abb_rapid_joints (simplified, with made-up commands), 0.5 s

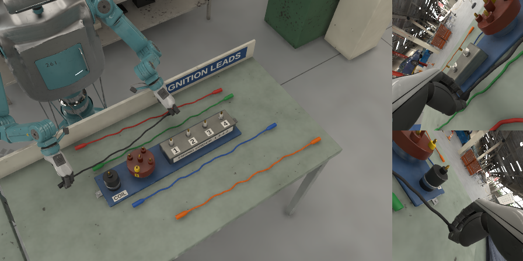R joints 45 20 -29 102 10 -92 18, 581 -208 91, 6 -23 -97, 99 12 3, 12, tips 15 33 124, 21 60 125, 5 60 125. L joints 32 27 -18 117 6 -101 22, 517 300 91, 0 25 -97, -99 -13 -3, 9, tips 15 -35 124, 21 -60 125, 4 -59 125. Torso joints 289. Base. Camera 1343 -145 1390, -44 31 -84, 55 83 2
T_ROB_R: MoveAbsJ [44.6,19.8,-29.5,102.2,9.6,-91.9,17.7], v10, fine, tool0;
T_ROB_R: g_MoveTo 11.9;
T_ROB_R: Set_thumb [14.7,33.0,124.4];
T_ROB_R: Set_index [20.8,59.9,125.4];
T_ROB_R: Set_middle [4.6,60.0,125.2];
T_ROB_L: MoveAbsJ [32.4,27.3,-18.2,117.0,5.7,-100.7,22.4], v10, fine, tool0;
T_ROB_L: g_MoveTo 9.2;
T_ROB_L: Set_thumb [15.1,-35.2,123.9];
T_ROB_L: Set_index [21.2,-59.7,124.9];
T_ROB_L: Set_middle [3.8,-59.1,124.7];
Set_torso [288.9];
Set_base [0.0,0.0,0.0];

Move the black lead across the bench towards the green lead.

T_ROB_R: MoveAbsJ [37.9,20.0,-31.2,97.4,6.0,-81.0,19.4], v150, fine, tool0;
T_ROB_R: g_MoveTo 0.0;
T_ROB_R: Set_thumb [16.6,47.5,120.2];
T_ROB_R: Set_index [20.3,50.4,122.2];
T_ROB_R: Set_middle [4.7,57.1,124.3];
T_ROB_L: MoveAbsJ [24.3,27.0,-19.8,112.3,1.5,-89.0,25.4], v150, fine, tool0;
T_ROB_L: g_MoveTo 0.0;
T_ROB_L: Set_thumb [18.4,-53.4,117.0];
T_ROB_L: Set_index [20.3,-46.1,119.3];
T_ROB_L: Set_middle [4.1,-54.9,123.1];
